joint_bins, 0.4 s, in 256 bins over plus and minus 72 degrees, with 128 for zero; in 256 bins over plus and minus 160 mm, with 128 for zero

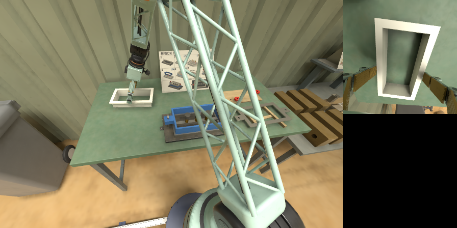R joints -16 41 99 32 35 91, 814 336 64, 6 34 -94, -98 17 0, 160. Torso joints 70. Base. Head -11 48. Camera 57 195 648, 66 -13 -74, -19 -98 0

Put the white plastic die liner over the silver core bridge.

128 125 127 126 131 131 214 128 128 128 128 128 128
